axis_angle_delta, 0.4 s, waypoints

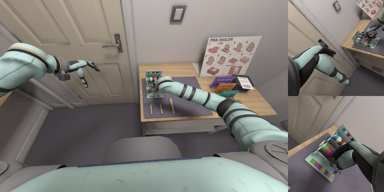R 494 -113 879, 1 3 -100, 100 1 1, 11, tips 12 28 104, 20 51 105, 6 51 105. L 424 221 1098, 3 -19 -98, -93 36 -10, 81, tips 13 10 103, 18 -89 104, 3 -90 105. Base. Camera 93 -3 1434, 53 -4 -84, -6 -100 0

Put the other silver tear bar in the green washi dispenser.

right position: -0.5 0.0 2.0; rotation: -0.79 0.45 -0.42 0.9; gripper: 3.0; thumb: 0.0 -1.2 0.0; index: 0.0 1.2 0.0; middle: 0.0 1.1 0.0
left position: 0.0 -0.1 0.0; rotation: 0.63 0.38 0.67 0.6
base: 0.0 0.0 0.0
